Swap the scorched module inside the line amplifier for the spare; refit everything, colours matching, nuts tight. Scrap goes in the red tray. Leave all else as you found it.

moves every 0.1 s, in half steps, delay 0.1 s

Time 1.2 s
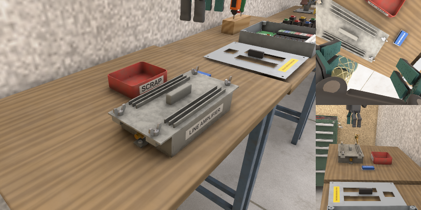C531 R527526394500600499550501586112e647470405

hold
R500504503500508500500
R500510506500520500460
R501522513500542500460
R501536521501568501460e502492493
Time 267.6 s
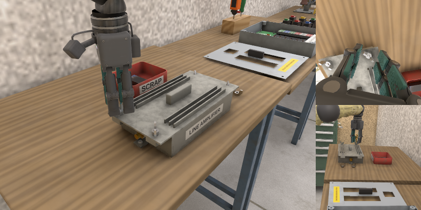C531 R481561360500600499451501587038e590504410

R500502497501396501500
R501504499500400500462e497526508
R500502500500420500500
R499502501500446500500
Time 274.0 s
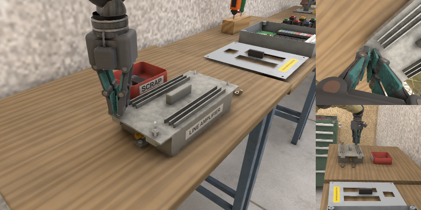C531 R481562360500600500598500481026e592486402

hold
R500496500
R500484500
R503470503500498500500
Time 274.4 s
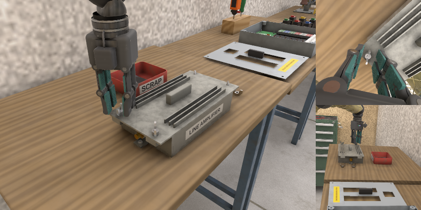C531 R481561360500600499598500480030e592486402

R519466515500490500500e525496512
R538470532500482500500e547504527
R563484556500472500500e571512541
R581494569500464500500e589522551
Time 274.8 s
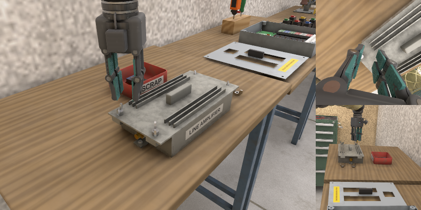C531 R489555367499600500600501493030e602486407

R589498575499460499500e599530553
R592500578499458499500e600534549
R591500580501458499500e602538545
R591500577501458499500e600540540
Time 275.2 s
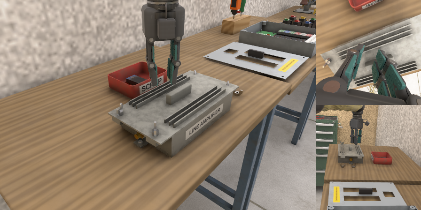C531 R509555385499600499597501524030e625493418

R591500577501458499500e599542533
R591500580501458499500e600544528
R591504580500458497500e598546523
R589512575500460497500e594550519
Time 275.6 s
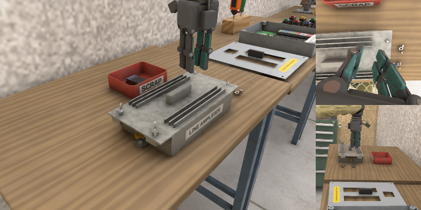C531 R529556402499600499584501554030e647503424

R582530571501462499500e589556516
R573548563501466499500e577558513
R551554543500476497500
R527550524500488497500
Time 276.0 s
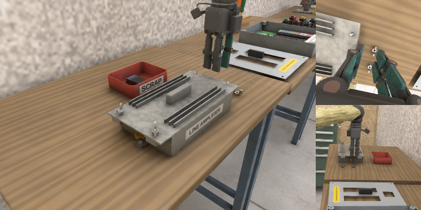C531 R544565415499600499569501572030e664515427

R510532507501496499500
R501514499
R499504499500500500500
hold
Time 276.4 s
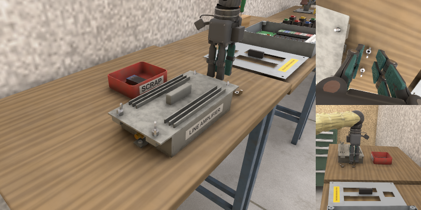C531 R546569416499600499567501574030e665517428

hold
hold
R500510497
R500522497
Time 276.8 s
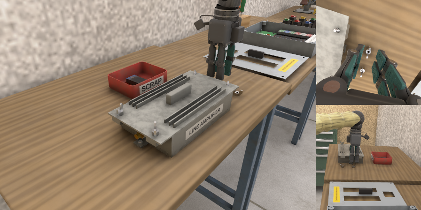C531 R546570416500600499568501574030e665517428

R500528500
R500524500
R500518500
R499512499
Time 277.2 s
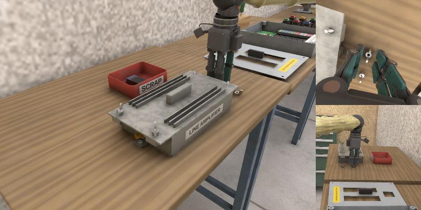C531 R546576417500600499568501574030e665519428

R500506497
R500502497
hold
R499500499500500500470
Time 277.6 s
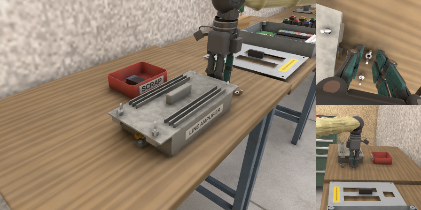C531 R546577416500600499568501574030e665519428

hold
hold
hold
hold
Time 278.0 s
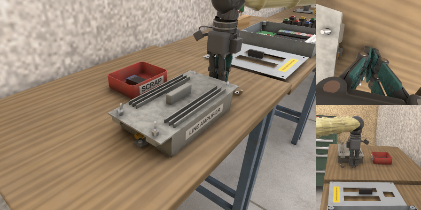C531 R545577416500600499568501574003e665519428

hold
R499484499500490500500
R496466496500476500500
R492442491500452500500e490488498
R486426488503430500500e485484498
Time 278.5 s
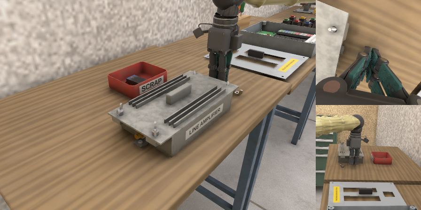C531 R545572416499600499557501582003e664517428

R484424485501414499500e479478498
R482434484500406500500e477478496
R481458485500400500500e479486498
R484480485500402500500e479496501
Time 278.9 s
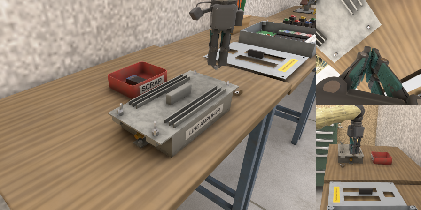C531 R541557413499600500494500600003e660513427

R484494485500402500500e480500502
R484500485500402500500e480502502
R481500485500400500500e480502502
R481500485500402500500e480502502
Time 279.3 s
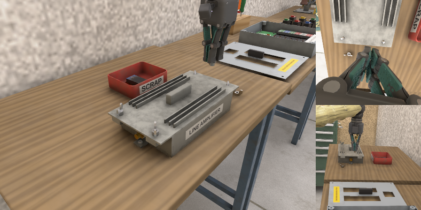C531 R538555410500600499427500569003e655513428

R482500484500402500500e480504502
R484498485501402501500e482502501
R484500485500404500500e480506502
R484498485500406500500
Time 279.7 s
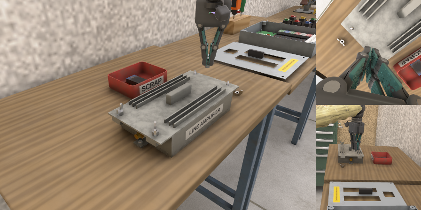C531 R534555407499600500400499501003e651514428

R486500488500420500500
R489498491500440500500
R495498494500466500500
R497500497500488500500
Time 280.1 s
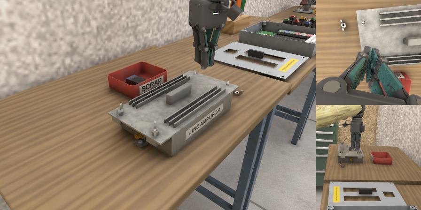C531 R531555405500600500412500452003e648514428

hold
hold
R501498499500500500500
hold
R499500501
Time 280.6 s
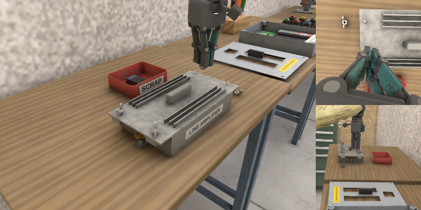C531 R531556405500600500415500447003e648514428

R493504510
R487506518
R484508523e489510502
R484510523
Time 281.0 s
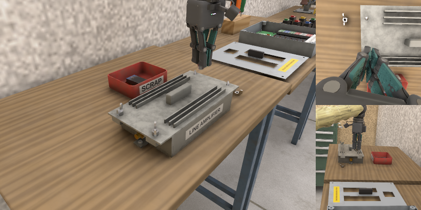C531 R529557408500600499415500447003e646515428

R488510517
R493510510
R497510503
R500512500
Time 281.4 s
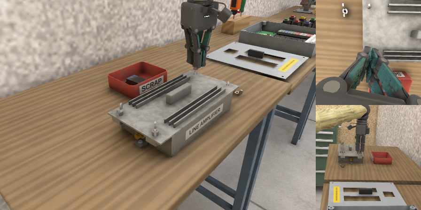C531 R527559411500600500415500447003e645516428

R500512500
R499512499
R500508497
hold
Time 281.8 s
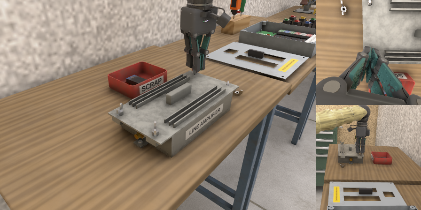C531 R527562411500600500415500447003e645516429

hold
R500504497500520500500
R500504497500544500500
R500504497500570500500e503498500
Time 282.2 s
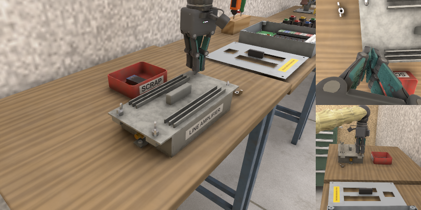C531 R527562411500600500408499461003e645515428

R500504497500590500500
R500504497500600500500e501494499
R500504497500602500500
R500504497500602500500
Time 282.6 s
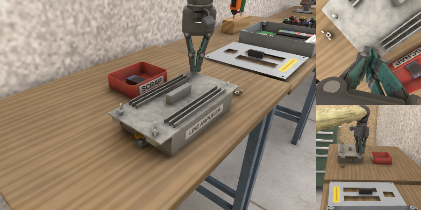C531 R527562411499600500405500532003e646514428

R500504497500600500500e503490497
R499504499500602500500
R499504499500602500500e500492497
R499504499500602500500
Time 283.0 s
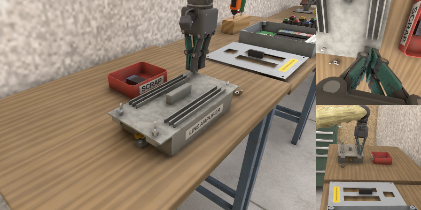C531 R527562411499600500453500588003e646511427

R499504499500602500500
R499504499500600500500e500490497
R499504499500602500500
R499504499499602501500e502488496
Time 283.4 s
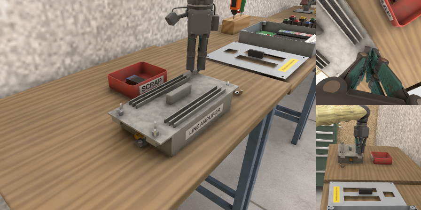C531 R527562411500600500527500596003e646508426

R499504499500602500500
R499504499500600500500e500492497
R499504499500600500500
R499504499500602500500
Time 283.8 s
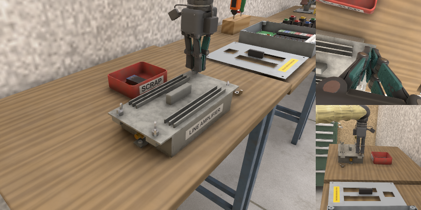C531 R527562411500600499586501551003e646505425

R499504499500602500500e500486494
R500504500500602500500
R500504500500598500500e500486494
R500504500500582500500
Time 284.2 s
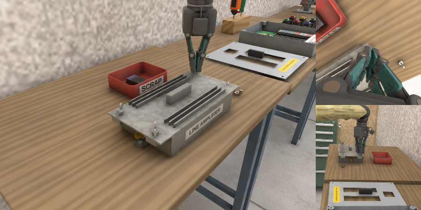C531 R527562411500600500598500479003e646501424

R500504500500556500532
R500502500500510500500
R500500500500466500500e501510504
R499496499500430500500
